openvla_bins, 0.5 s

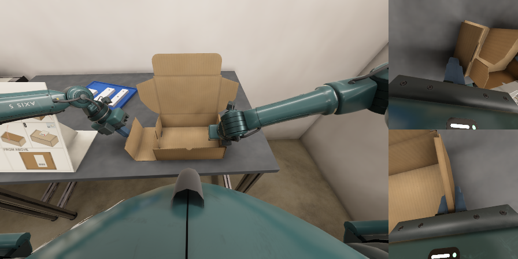R 103 30 578, -1 21 98, 100 -3 1, 9. L -247 28 556, 42 58 70, 91 -28 -31, 0. Base. Head -2 50. Camera 484, 0 -65 -76

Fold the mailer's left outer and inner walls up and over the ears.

128 128 128 128 128 128 0 130 141 144 126 76 173 0 128 128 128 128 128
